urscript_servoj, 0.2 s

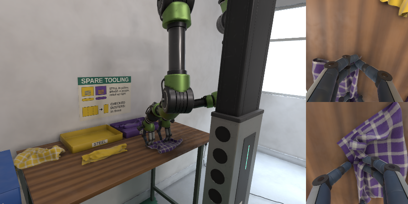R joints -44 -13 89 -35 -50 -119, 348 -32 862, 0 0 -100, -100 0 0, 24, tips 0 -21 145, 12 20 147, -12 20 147. L joints -30 -20 96 -28 -43 -134, 346 105 870, 0 -1 -100, 100 0 0, 0, tips 0 5 144, 12 -5 147, -12 -4 146. Torso joints 839. Base. Camera -430 777 1344, 73 -66 -21, -66 -75 4
servoj([-0.7642, -0.2320, 1.5507, -0.6171, -0.8745, -2.0814]) # right
rq_move(206) # right
set_thumb([0.000, -0.021, 0.145]) # right
set_index([0.012, 0.020, 0.147]) # right
set_middle([-0.012, 0.020, 0.147]) # right
servoj([-0.5314, -0.3568, 1.6721, -0.4909, -0.7517, -2.3429]) # left
rq_move(255) # left
set_thumb([0.000, 0.005, 0.144]) # left
set_index([0.012, -0.005, 0.147]) # left
set_middle([-0.012, -0.004, 0.146]) # left
set_torso([0.839])
set_base([0.000, 0.000, 0.0000])

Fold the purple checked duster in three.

servoj([-0.7613, -0.2373, 1.5664, -0.6119, -0.8800, -2.0915]) # right
rq_move(207) # right
set_thumb([0.000, -0.022, 0.146]) # right
set_index([0.012, 0.024, 0.148]) # right
set_middle([-0.012, 0.017, 0.146]) # right
servoj([-0.5308, -0.3568, 1.6724, -0.4906, -0.7520, -2.3439]) # left
set_thumb([0.000, -0.019, 0.130]) # left
set_index([0.012, 0.015, 0.136]) # left
set_middle([-0.012, 0.015, 0.136]) # left
set_base([0.000, 0.000, -0.0001])
